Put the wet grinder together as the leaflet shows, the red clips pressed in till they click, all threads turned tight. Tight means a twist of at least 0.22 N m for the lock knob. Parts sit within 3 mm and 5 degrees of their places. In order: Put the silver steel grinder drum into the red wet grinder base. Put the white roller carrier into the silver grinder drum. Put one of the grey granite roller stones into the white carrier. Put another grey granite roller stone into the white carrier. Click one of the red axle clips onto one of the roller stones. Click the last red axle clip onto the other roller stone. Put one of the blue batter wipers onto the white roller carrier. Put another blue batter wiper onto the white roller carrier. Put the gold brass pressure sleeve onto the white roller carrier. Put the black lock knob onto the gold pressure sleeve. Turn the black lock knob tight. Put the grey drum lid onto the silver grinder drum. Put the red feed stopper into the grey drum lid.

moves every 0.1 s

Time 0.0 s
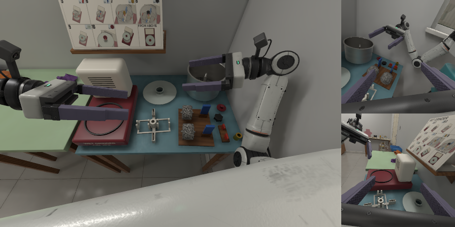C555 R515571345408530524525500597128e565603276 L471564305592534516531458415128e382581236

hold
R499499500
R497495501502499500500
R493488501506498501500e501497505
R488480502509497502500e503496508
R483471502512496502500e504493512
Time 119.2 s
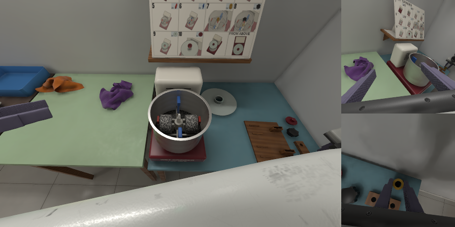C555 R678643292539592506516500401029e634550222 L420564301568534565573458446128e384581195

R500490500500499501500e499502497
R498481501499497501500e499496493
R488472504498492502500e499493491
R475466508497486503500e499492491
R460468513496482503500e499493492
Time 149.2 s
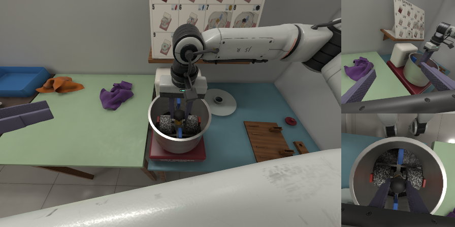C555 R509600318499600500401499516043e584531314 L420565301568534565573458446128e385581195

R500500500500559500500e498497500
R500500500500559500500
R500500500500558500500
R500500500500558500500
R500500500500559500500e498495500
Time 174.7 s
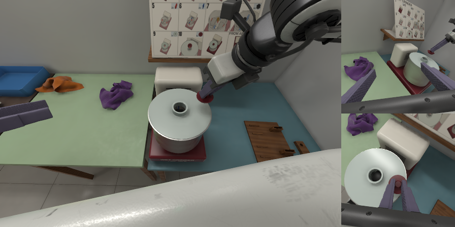C555 R529573322484592537591499542018e614519293 L420564301568534565573458446128e384581195

R441478490500484501500
R455497492500486501500
R472517496500488501500
R488525498500493501500
R498522499500497501500
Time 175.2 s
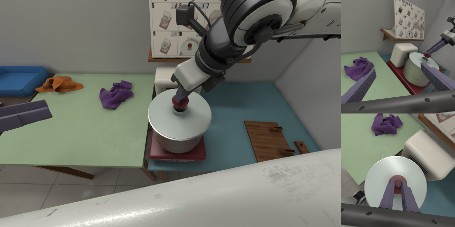C555 R508575319475592532578499563018e599517305 L420564301568534565573458446128e384581195

R500513500
hold
hold
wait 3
R501499500
hold
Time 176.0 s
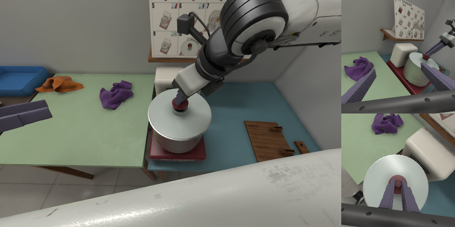C555 R508577319475591532578500563018e600519305 L420564301568534565573458446128e384581195

hold
hold
R500504499
R499507498
R499508498
R500508499
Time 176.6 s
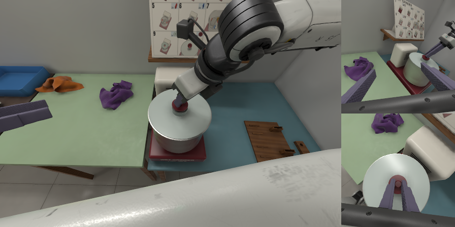C555 R508579319475591532578500563018e600520305 L420564301568534565573458446128e384581195

R501509500
R501510500e500501500
R500513500
R500513500
R500512500
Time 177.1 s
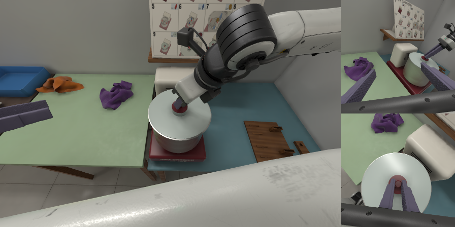C555 R508582319474591533578500563018e600521306 L420564301568534565573458446128e384581196

hold
hold
R500507500
R500503500498500498516
R500502500
hold
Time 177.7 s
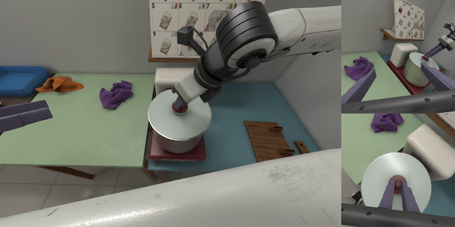C555 R508582319474591532578500563019e600520305 L420564301568534565573458446128e384581195

hold
R500498500
R500489500
R502477501500500500507
R511468503
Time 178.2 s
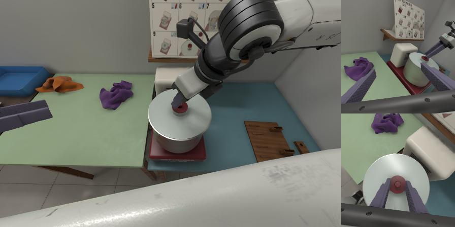C555 R508579319475591532578500563041e600518305 L420564301568534565573458446128e384581195

R523463506500500500515
R539466510
R551472514500500500513
R553477515
R548482513e531507466
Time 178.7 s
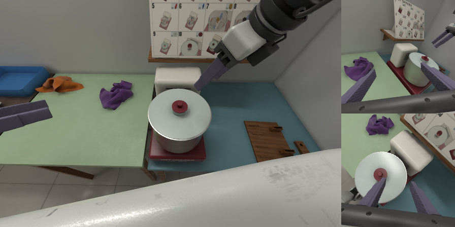C555 R530560324474591532578500563069e618519289 L420564301568534565573458446128e384581195

R531495508
R513506503
R504507502
R501503501
hold
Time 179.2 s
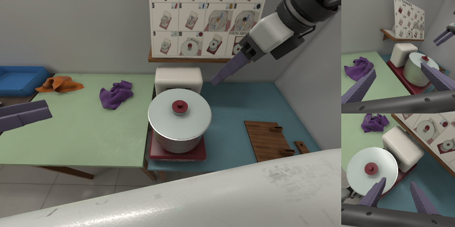C555 R539560327475591532578500563069e624521283 L420564301568534565573458446128e384581195

hold
hold
hold
hold
hold
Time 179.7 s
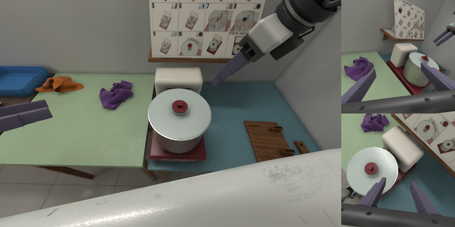C555 R539560327475591532578499563069e624521283 L420564301568534565573458446128e384581195

hold
hold
hold
hold
hold
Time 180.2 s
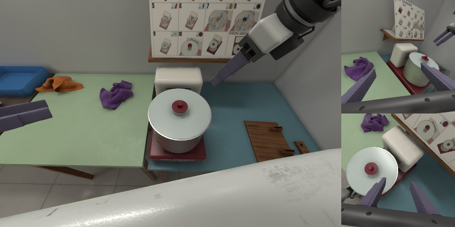C555 R539560327475591532578499563069e624521283 L420564301568534565573458446128e384581195

done
